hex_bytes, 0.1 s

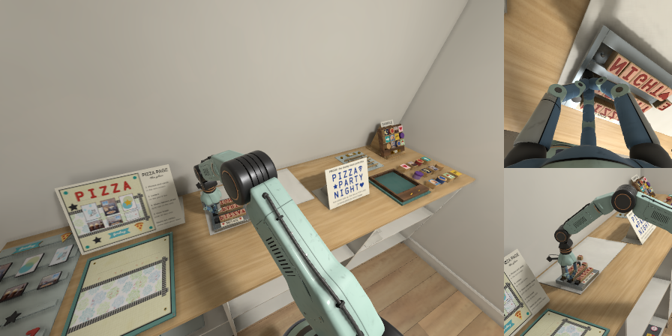R -188 679 526, 0 100 0, 94 0 35, 0, tips 0 -4 146, 6 4 146, -5 4 146. Base. Camera 737, 0 62 79, 100 0 0

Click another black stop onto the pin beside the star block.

7FE80080D800800800A9C800800800800800800800800800800800800
